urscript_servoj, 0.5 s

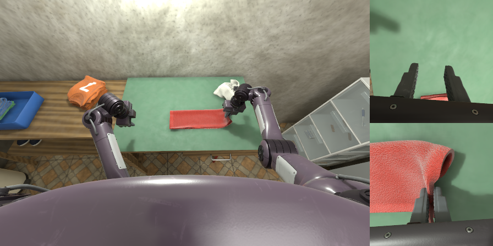R joints 33 13 1 49 -65 -73 -124, 576 -259 57, 3 9 -100, 0 -100 -9, 7. L joints 8 -10 26 104 -64 -96 -52, 487 268 152, 25 0 -97, 97 3 25, 38. Torso joints 825. Base. Head 0 60. Camera 122 -1 759, 50 0 -87, 0 -100 0
servoj([0.5845, 0.2205, 0.0162, 0.8618, -1.1265, -1.2734, -2.1616]) # right
rq_move(239) # right
servoj([0.1327, -0.1730, 0.4587, 1.8085, -1.1189, -1.6764, -0.9026]) # left
rq_move(168) # left
set_torso([0.825])
set_base([0.000, 0.000, 0.0000])
set_head([-0.0012, 1.0481])

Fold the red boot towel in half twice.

servoj([0.5680, 0.1311, 0.1247, 0.9952, -1.2799, -1.4302, -2.0344]) # right
rq_move(244) # right
servoj([0.1320, -0.1718, 0.4584, 1.8078, -1.1189, -1.6749, -0.9021]) # left
set_head([0.0005, 1.0474])
